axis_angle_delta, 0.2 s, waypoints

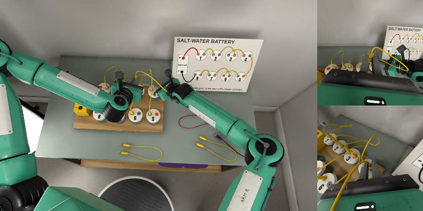R 686 113 133, 30 68 -67, 92 -40 0, 11. L 593 174 303, 85 11 -51, 13 -99 0, 11. Base. Camera 236 -74 1062, 35 14 -93, 39 -92 1

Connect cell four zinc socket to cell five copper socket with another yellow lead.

right position: 0.0 0.0 -1.4; gripper: 0.0
left position: 0.1 0.0 0.0; gripper: 0.0
base: 0.1 0.0 0.0
